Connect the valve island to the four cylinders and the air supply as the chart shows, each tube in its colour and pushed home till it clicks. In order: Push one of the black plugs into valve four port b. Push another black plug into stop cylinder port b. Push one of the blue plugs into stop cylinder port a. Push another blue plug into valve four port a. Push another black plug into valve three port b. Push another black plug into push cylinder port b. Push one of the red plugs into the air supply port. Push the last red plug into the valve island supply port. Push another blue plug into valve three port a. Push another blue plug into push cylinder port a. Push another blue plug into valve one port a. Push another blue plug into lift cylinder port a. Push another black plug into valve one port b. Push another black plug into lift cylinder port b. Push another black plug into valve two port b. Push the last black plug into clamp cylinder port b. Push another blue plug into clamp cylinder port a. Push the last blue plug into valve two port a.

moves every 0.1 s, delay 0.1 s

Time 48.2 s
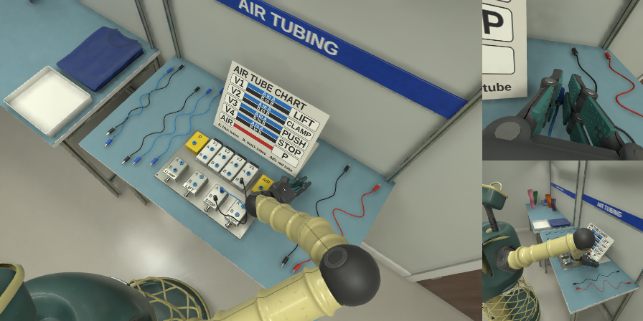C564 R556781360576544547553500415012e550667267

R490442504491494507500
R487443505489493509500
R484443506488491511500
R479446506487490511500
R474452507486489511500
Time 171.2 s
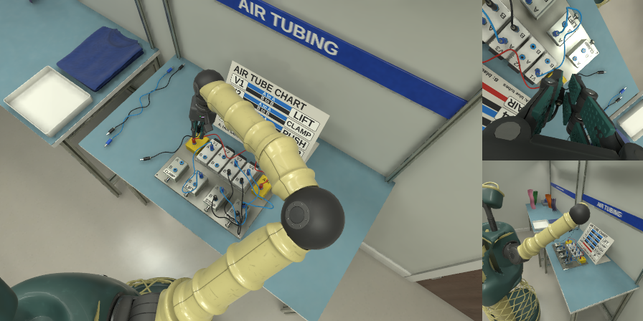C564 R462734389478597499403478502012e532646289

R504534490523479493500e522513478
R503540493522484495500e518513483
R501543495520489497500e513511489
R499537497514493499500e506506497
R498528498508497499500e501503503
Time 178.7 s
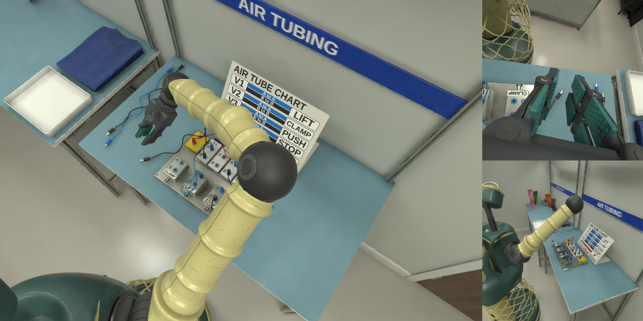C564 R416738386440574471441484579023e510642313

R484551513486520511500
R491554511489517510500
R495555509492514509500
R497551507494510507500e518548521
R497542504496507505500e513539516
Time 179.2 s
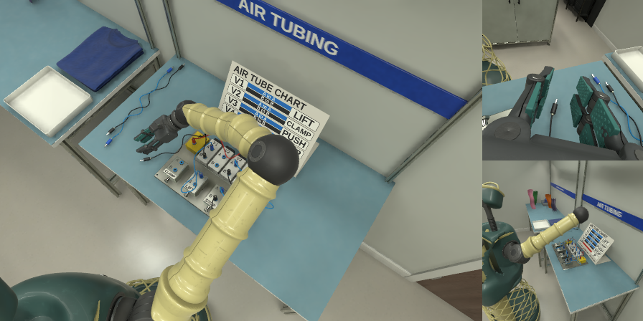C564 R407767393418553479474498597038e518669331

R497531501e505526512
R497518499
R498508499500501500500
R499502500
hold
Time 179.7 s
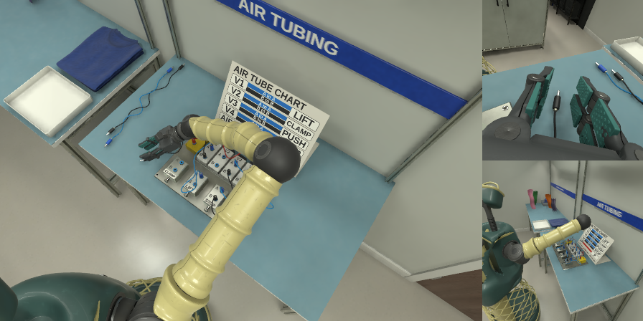C564 R406778393415550482479500598038e520676335

hold
hold
R497505500500499500492
R496511500500498500490
R494517501499498500500
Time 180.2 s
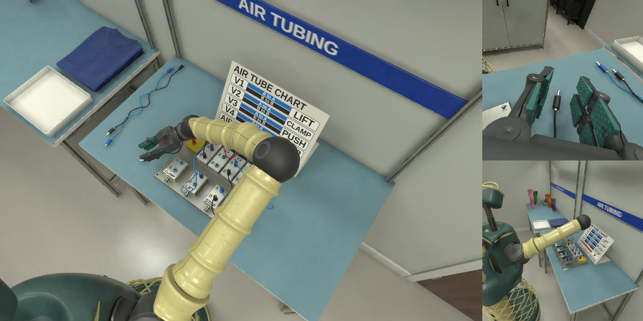C564 R405780393415550481478500598034e519677335

R494519501499498500497
R496518500500499500500
R498515499
R500511499
R500507500
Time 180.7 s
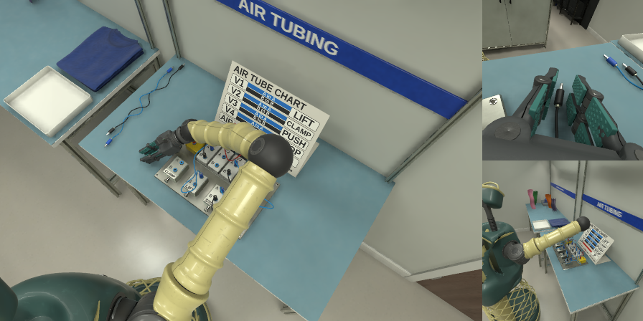C564 R403789394416550479476501597025e517683341

R500504501
R499502500500500500497
R499502500500500500490
R500502500500500500477
hold
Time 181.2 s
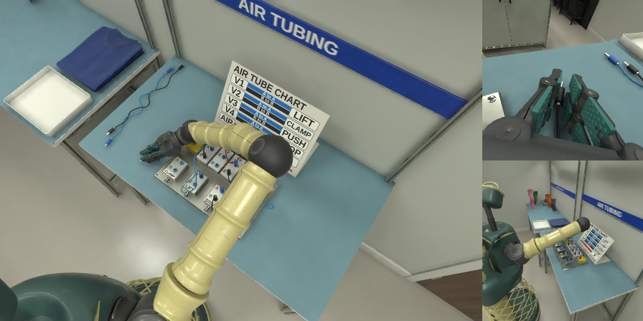C564 R403790394416549479476500597013e517684341

hold
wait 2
R499495500
R500486500500499499500
R501466497502496499500
R502449494503493498500e498465483
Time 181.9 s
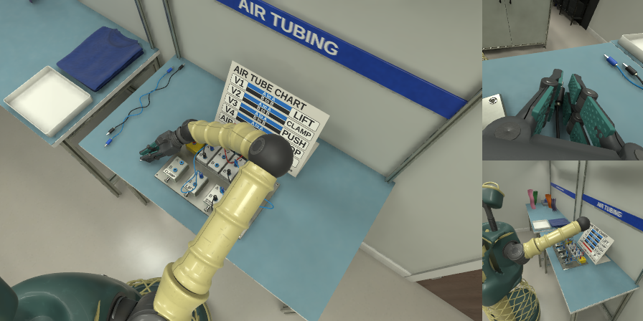C564 R404786394416550478475500597012e517679339

R504440491505489497500
R506438488506485497500
R510440485507481496500
R514443483509477494500
R520449481512474493500e491466477
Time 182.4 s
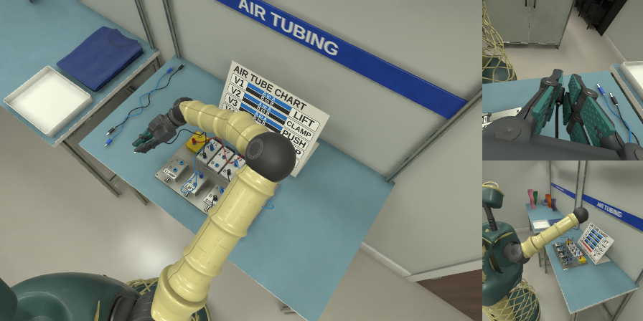C564 R407757389425557466455493589012e514661329

R525456479513472493500e495472477
R530465478514471493500e498476476
R533473477516470493500e502479475
R534480477517470494500e508484474
R536485479517470495500e513488472
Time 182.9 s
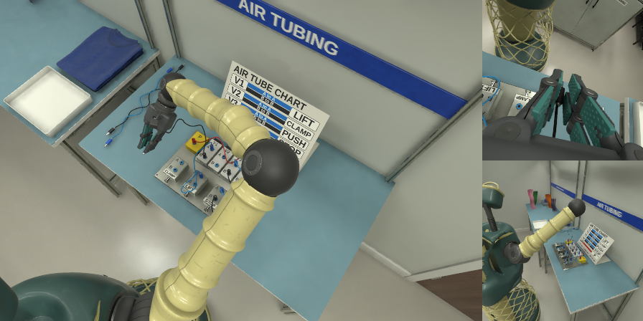C564 R423735376457577453414481547012e514644312

R537490480518470496500e519494470
R536494481519470498500e525500469
R535496483519470500500e530506468
R533499486519471501500e534512468
R530503488520472503500e537519468
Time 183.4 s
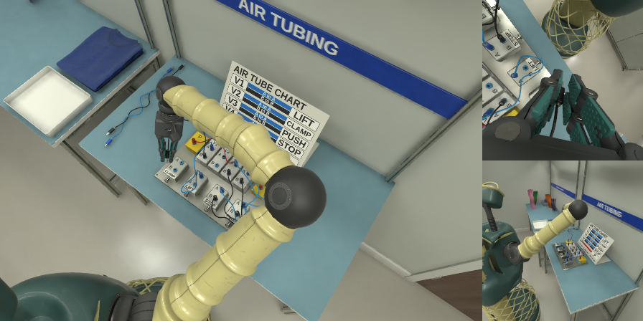C564 R440731366481592465403477494012e525644298

R526507490520473504500e541527467
R522513491521476505500
R518518492522479506500
R514522493522482507500
R511525493520485508500
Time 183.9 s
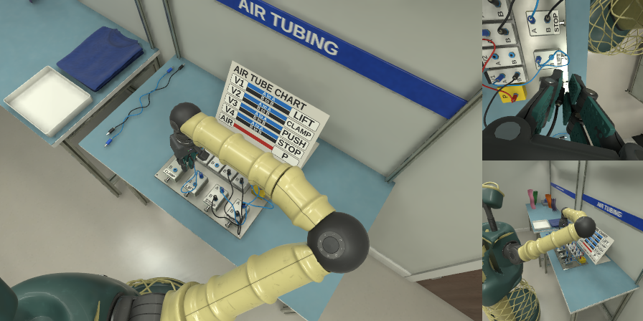C564 R453736361483598495420483443012e547660279

R508527494519488509500e540567471
R505529495518490509500e537574473
R503531496515492508500e531579479
R501531497512494507500e524578483
R501528498509496505500e515563486
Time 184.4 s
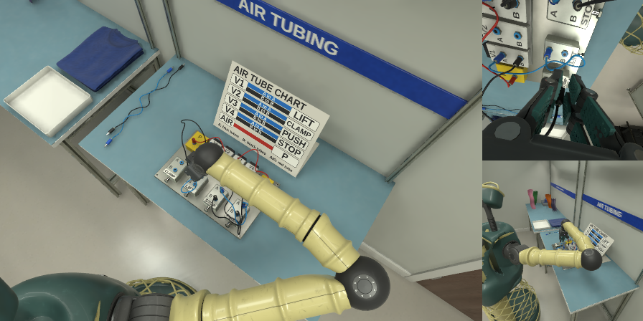C564 R457751358466591523437496423012e567696265

R501523498506498503500e508541489
R500515499e503523496
R499508500e502511499
R499503500e500503501
Re500499500
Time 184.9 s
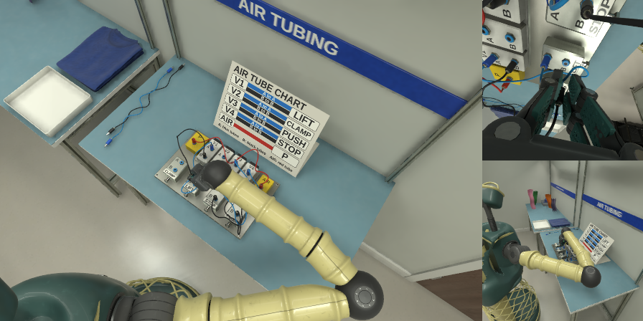C564 R458762357460587530440501420012e571717260

hold
hold
hold
hold
R499507500
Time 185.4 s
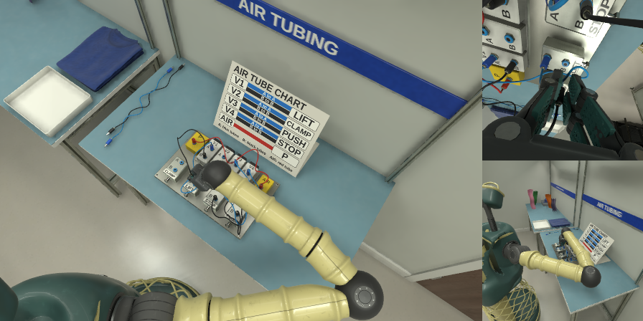C564 R458762357460587530440501420012e571717260

R500514500500500501500
R500518500
R501519500
R500516500
R499512500
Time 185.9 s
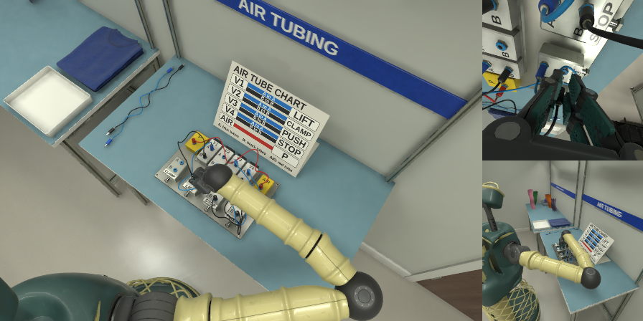C564 R458770357459586530440500420012e571720260

R499509500
R500507500
R500506500
R500506500
hold
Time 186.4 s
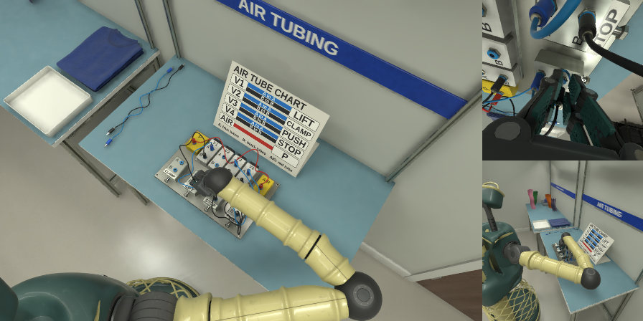C564 R458774357460586530440500420012e571720260

hold
hold
R499505500
R499509500
R499510500
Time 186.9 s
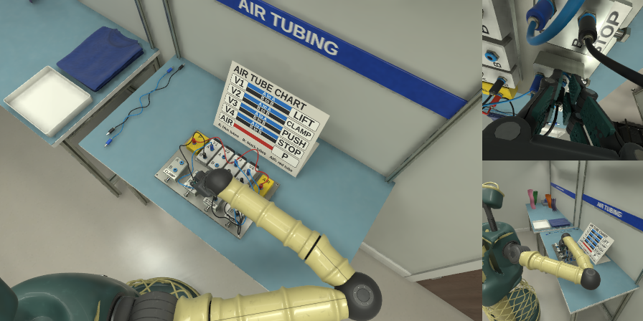C564 R458776357459586531440500420012e571721260

R499510500
R499511500499500499500
R499510500
hold
hold
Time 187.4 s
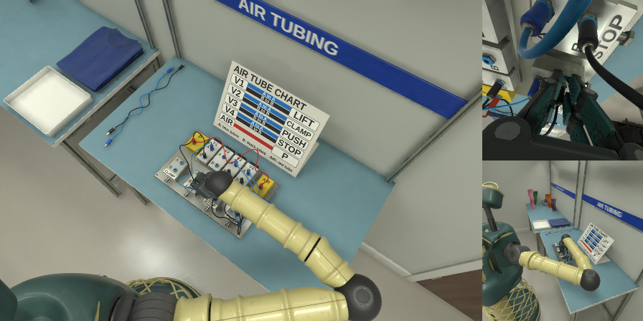C564 R458778357459585532440501420012e572723259

R500511500
R500512500
hold
hold
hold
R499504500
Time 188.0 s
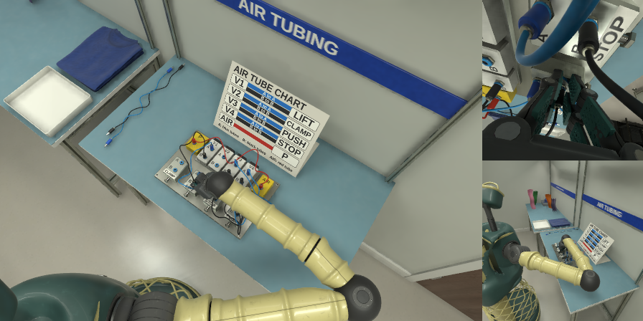C564 R458778357458585532440501420012e572723259

R499500500498500498514
R499499500498500498510
hold
hold
R500499500
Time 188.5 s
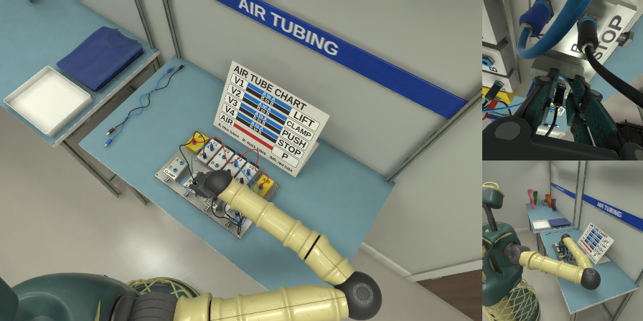C564 R458778357460586531440500420022e571721260

R501494499
R501485499499500499500
R502468498497499497500
R501452499494499494500
R498446501492498491500
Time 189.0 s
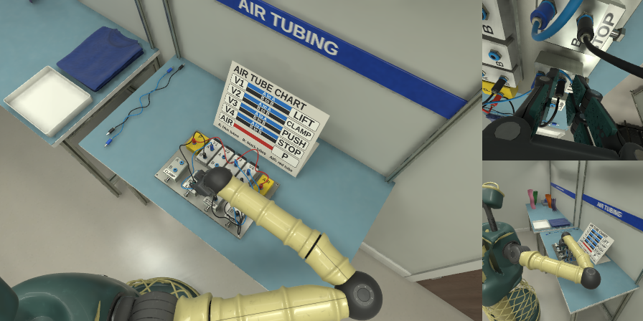C564 R459771356461588529440500420022e571719261

R495448503490497489500
R493452505489496488500
R492456506488496487500e471431534
R491458508488496486500e466435535
R490460509488495485500
